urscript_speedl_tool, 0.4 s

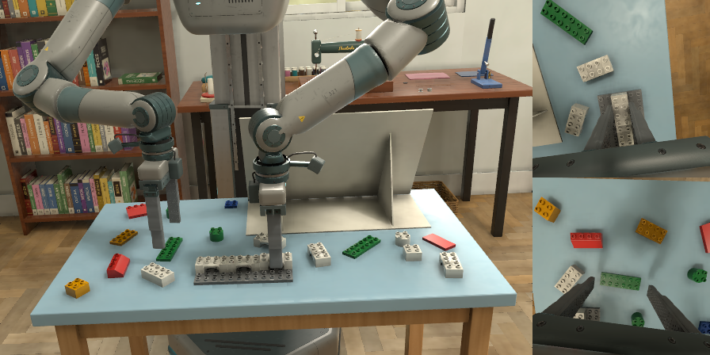R -238 507 1041, 0 100 0, 12 0 99, 109. L -5 525 938, 0 100 0, -2 0 -100, 31. Base. Camera 557, -2 36 93, 100 5 0

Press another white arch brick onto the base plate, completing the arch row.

speedl(in_tool([0.000, 0.001, -0.001, 0.00, 0.00, 0.00]), a=5) # right
rq_move(37) # right
speedl(in_tool([0.001, -0.002, 0.017, 0.00, 0.00, 0.00]), a=5) # left
rq_move(213) # left
set_base([0.000, 0.000, 0.000])
